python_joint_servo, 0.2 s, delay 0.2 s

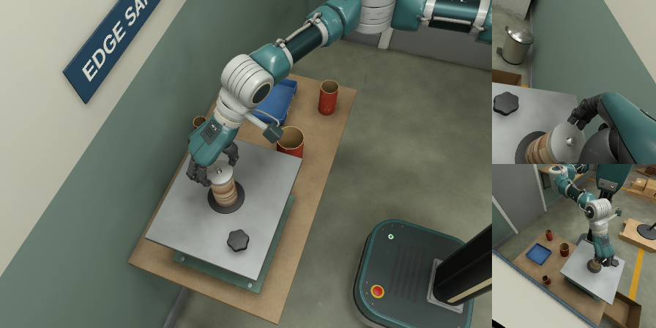R joints 87 5 -85 70 79 -57 9, 603 201 1030, 1 -1 -100, 54 84 0, 51, tips 15 12 124, 24 77 125, 6 78 125, -10 41 66, -21 39 59. Torso joints 728. Base. Camera 345 521 1758, 25 -42 -87, -92 -38 -8
arm.servo_j([1.511, 0.085, -1.480, 1.223, 1.377, -0.995, 0.162])
arm.gripper.move(0.051)
arm.move_thumb(0.015, 0.012, 0.124)
arm.move_index(0.024, 0.077, 0.125)
arm.move_middle(0.006, 0.078, 0.125)
arm.move_ring(-0.010, 0.041, 0.066)
arm.move_little(-0.021, 0.039, 0.059)
torso.move(0.728)
base.move(0.000, 0.000, 0.000)

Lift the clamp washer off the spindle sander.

arm.servo_j([1.529, 0.082, -1.467, 1.226, 1.385, -1.015, 0.167])
arm.gripper.move(0.034)
arm.move_thumb(0.016, 0.027, 0.123)
arm.move_index(0.023, 0.069, 0.124)
arm.move_middle(0.006, 0.070, 0.124)
arm.move_ring(-0.009, 0.040, 0.061)
arm.move_little(-0.020, 0.039, 0.055)
